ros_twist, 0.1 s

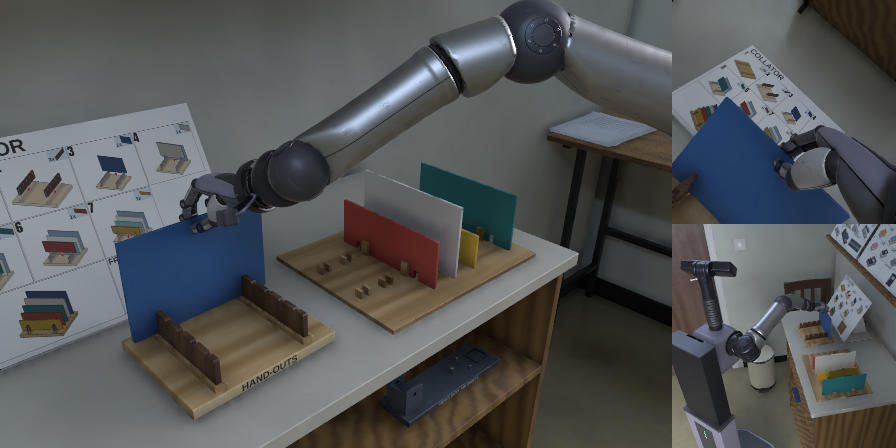R 735 -192 161, 41 -14 -90, 69 -60 41, 0, tips 16 44 99, 20 56 106, 6 55 106, -8 34 55. Base. Camera 506 524 524, 5 -90 -44, -100 -6 0

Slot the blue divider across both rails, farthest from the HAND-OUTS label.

twist: {linear: {x: -0.001, y: 0.001, z: 0.015}, angular: {x: 0.00, y: 0.00, z: 0.00}}
gripper: {position: 0.000}
thumb: {thumb_x: 0.000, thumb_y: -0.021, thumb_z: 0.006}
index: {index_x: -0.001, index_y: 0.018, index_z: 0.000}
middle: {middle_x: 0.001, middle_y: 0.017, middle_z: 0.001}
ring: {ring_x: 0.000, ring_y: 0.000, ring_z: 0.000}
cmd_vel: {linear: {x: 0.000, y: 0.000}, angular: {z: 0.00}}
